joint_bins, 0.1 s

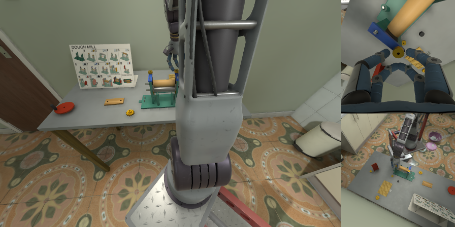R joints 46 12 109 -9 53 -40, 639 -379 192, 0 -17 -99, 100 -2 0, 33, tips 18 -25 147, 18 25 146, -18 4 145, -18 -5 145. Torso joints 308. Base. Head -51 47. Camera 291 128 480, 43 -53 -73, -78 -62 0

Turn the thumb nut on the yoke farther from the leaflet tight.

130 127 129 137 125 81 67 128 128 128 128 128 128 128 128 128 128 128 128 128 128 128 128 128 128
